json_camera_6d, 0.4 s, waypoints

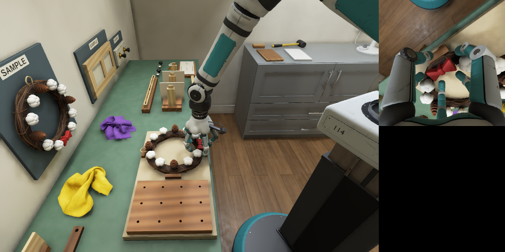R 40 76 838, 1 78 62, -100 2 -1, 67, tips 0 -41 147, 52 -17 147, 24 33 147, -25 34 147, -49 -16 147. Base. Camera 649, -1 -78 -62
{"arm": {"position": [0.040, 0.076, 0.838], "rotation": [0.024, 0.623, -0.782, -1.000, 0.024, -0.011], "gripper": 0.067, "thumb": [0.000, -0.041, 0.147], "index": [0.052, -0.017, 0.147], "middle": [0.024, 0.033, 0.147], "ring": [-0.025, 0.034, 0.147], "little": [-0.049, -0.016, 0.147]}, "base": [0.000, 0.000, 0.000]}

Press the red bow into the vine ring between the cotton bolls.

{"arm": {"position": [0.040, 0.068, 0.832], "rotation": [0.040, 0.624, -0.781, -0.999, 0.035, -0.024], "gripper": 0.067, "thumb": [0.000, -0.042, 0.147], "index": [0.046, -0.015, 0.147], "middle": [0.024, 0.033, 0.147], "ring": [-0.025, 0.034, 0.147], "little": [-0.044, -0.014, 0.147]}, "base": [0.000, 0.000, 0.000]}
